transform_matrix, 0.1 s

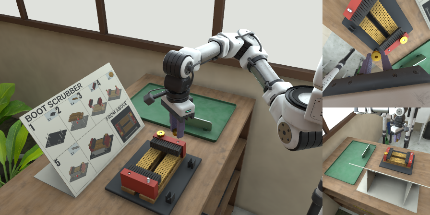R 561 146 185, 0 0 -100, 90 -44 0, 26. Base. Camera 203 733 729, 48 -68 -55, -82 -57 -2
matrix: 0.440 0.898 0.001 0.561 0.898 -0.440 -0.005 0.146 -0.004 0.003 -1.000 0.185; gripper: 0.026
base: 0.000 0.000 0.000

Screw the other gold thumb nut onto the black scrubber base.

matrix: 0.286 0.958 -0.005 0.549 0.958 -0.286 0.001 0.198 0.000 -0.005 -1.000 0.173; gripper: 0.000
